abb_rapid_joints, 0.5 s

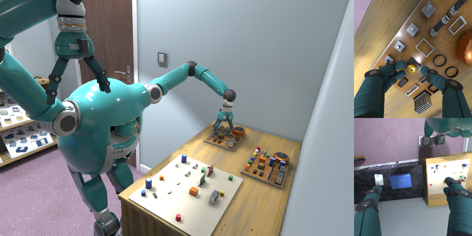R joints 29 147 29 85 -31 114 121, 330 -291 448, 0 0 -100, 0 100 0, 126, tips 0 -75 146, 12 74 147, -12 74 147. L joints 46 114 -39 103 -70 70 53, 397 507 44, -2 -3 -100, 73 68 -4, 31, tips 0 25 145, 12 -24 146, -12 -23 146. Torso joints 401. Base. Camera 850 -575 624, -54 74 -40, 79 61 5
T_ROB_R: MoveAbsJ [29.2,146.5,29.2,85.3,-30.8,113.6,120.9], vmax, fine, tool0;
T_ROB_R: g_MoveTo 126.1;
T_ROB_R: Set_thumb [0.0,-74.9,145.6];
T_ROB_R: Set_index [11.5,73.6,146.7];
T_ROB_R: Set_middle [-11.5,73.6,146.7];
T_ROB_L: MoveAbsJ [45.9,113.7,-39.3,103.4,-69.6,69.6,53.4], vmax, fine, tool0;
T_ROB_L: g_MoveTo 31.2;
T_ROB_L: Set_thumb [0.0,24.8,145.2];
T_ROB_L: Set_index [11.5,-23.5,146.4];
T_ROB_L: Set_middle [-11.5,-23.5,146.3];
Set_torso [400.7];
Set_base [0.0,0.0,0.0];

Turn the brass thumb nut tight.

T_ROB_R: MoveAbsJ [29.2,146.6,29.2,85.2,-30.8,113.7,120.9], vmax, fine, tool0;
T_ROB_L: MoveAbsJ [51.5,116.1,-46.8,105.6,-68.7,65.4,116.9], vmax, fine, tool0;
T_ROB_L: g_MoveTo 31.6;
T_ROB_L: Set_thumb [0.0,25.7,145.2];
T_ROB_L: Set_index [11.5,-23.6,146.3];
T_ROB_L: Set_middle [-11.5,-23.6,146.3];
